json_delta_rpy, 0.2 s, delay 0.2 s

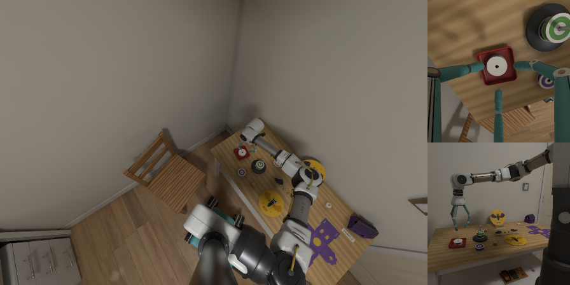R 567 106 116, 0 1 -100, -97 -24 -1, 60, tips 0 -36 199, 32 18 199, -32 18 199. Base. Camera 30 32 1213, 36 24 -90, 54 -84 0

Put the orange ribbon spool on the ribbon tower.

{"arm": {"position": {"x": 10.7, "y": -45.6, "z": 1.5}, "rotation": {"roll": 0.1, "pitch": -0.2, "yaw": -2.6}}}
